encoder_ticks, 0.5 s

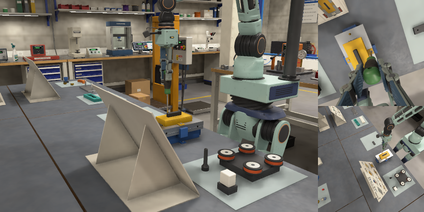R joints -13 11 -30 116 7 54 -14, 416 -100 263, 0 0 -100, -13 -99 0, 31. Torso joints 443. Base. Camera 1078 878 442, -52 -81 -26, -84 54 0
1903,2179,1702,3372,2132,2661,1885,31,443,0,0,2048

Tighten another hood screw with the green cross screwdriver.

1786,2193,1562,3382,2169,2660,2580,0,443,0,0,2048
